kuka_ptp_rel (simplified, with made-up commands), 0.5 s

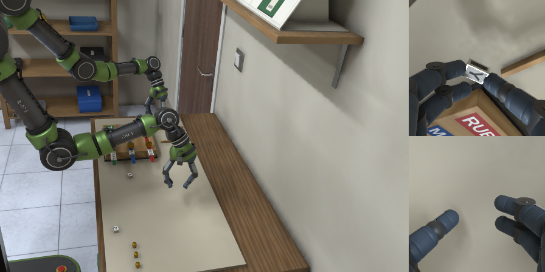R joints -9 16 90 -23 -77 -160, 600 -205 127, -12 -17 -98, -96 28 7, 35, tips 0 -27 146, 12 26 147, -12 25 147. L joints 25 33 54 37 -82 116, 615 399 69, -19 -11 -97, 76 -64 -8, 13, tips 0 15 145, 12 -19 146, -12 -12 145. Torso joints 759. Base. Camera 320 -1244 957, 28 82 -51, 96 -27 10

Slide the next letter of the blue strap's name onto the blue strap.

R: PTP_REL {A1 -0.03, A2 -0.15, A3 0.32, A4 -0.02, A5 -0.11, A6 -0.02}
R: GRIP(35.1)
L: PTP_REL {A1 -6.49, A2 -7.77, A3 18.91, A4 -5.62, A5 -20.58, A6 -30.78}
L: GRIP(0.2)
L: SET_thumb({thumb_x 0.0, thumb_y -2.7, thumb_z -1.2})
L: SET_index({index_x 0.0, index_y 2.6, index_z -0.3})
L: SET_middle({middle_x 0.0, middle_y 1.4, middle_z -0.2})
